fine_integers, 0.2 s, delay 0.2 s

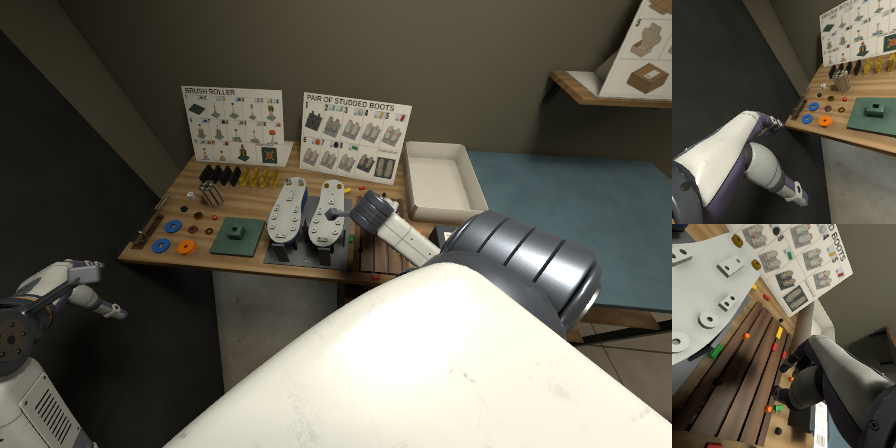R 318 -396 118, -22 -18 -96, 63 -78 0, 12, tips 15 27 125, 15 66 125, 6 43 74, -10 40 66, -21 39 59. L 497 197 253, 18 -9 -98, -98 -8 -18, 96, tips 15 12 123, 21 -106 124, 4 -106 125, -13 -107 122, -28 -104 102. Base. Head -40 54. Camera 106 -46 672, 45 -37 -81, -64 -77 0
31848,-39625,11848,28409,10047,-4131,1226,1461,2734,12461,1512,6580,12526,638,4340,7429,-1001,3991,6609,-2107,3944,5922,49664,19744,25278,-22519,20869,-3084,9600,1510,1202,12308,2107,-10567,12423,400,-10620,12530,-1251,-10689,12154,-2811,-10438,10222,0,0,0,-6895,9478

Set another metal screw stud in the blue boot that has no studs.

20339,-42624,6824,29457,5672,-6288,1226,1391,2736,12464,1557,6576,12523,631,4330,7366,-1003,3990,6613,-2080,3947,5933,49668,19750,25294,-22516,20860,-3072,9600,1510,1202,12308,2107,-10566,12423,400,-10619,12530,-1251,-10691,12154,-2811,-10437,10222,-3,4,0,-6888,9479
